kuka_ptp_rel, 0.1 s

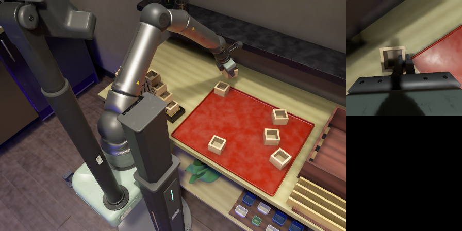R joints 78 49 -23 91 16 20 14, -43 -655 870, -20 -38 -90, -88 48 -1, 6. Torso joints 525. Base. Camera -509 296 1795, 44 -47 -76, -78 -62 -7

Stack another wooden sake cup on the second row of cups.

PTP_REL {A1 0.88, A2 -2.57, A3 2.06, A4 1.73, A5 -0.91, A6 -0.19, A7 -3.39}
GRIP(0.3)
